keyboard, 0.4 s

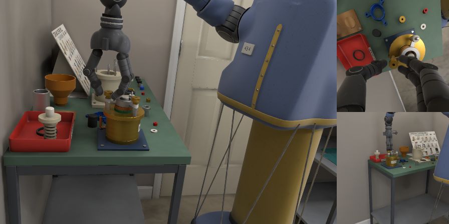R -147 241 819, 0 100 0, 99 0 -14, 28, tips 0 -26 177, 15 24 179, -15 25 178. Camera 400, 4 33 94, 99 -13 0

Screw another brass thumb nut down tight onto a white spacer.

> s1 q43
